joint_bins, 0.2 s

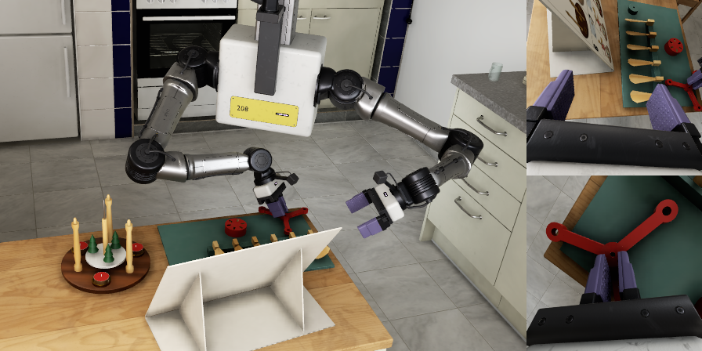R joints 65 11 -108 130 -147 69 51, 244 99 36, 13 50 -86, 97 -24 0, 13. L joints 36 72 -35 108 120 -57 129, 485 322 212, 27 -79 -55, -93 -35 5, 94. Torso joints 471. Base. Camera 1898 264 1101, -86 -12 -50, -18 98 9

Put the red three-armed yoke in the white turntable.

137 138 136 139 138 133 133 20 128 128 128 128 128 129 128 255 128 128 128 128
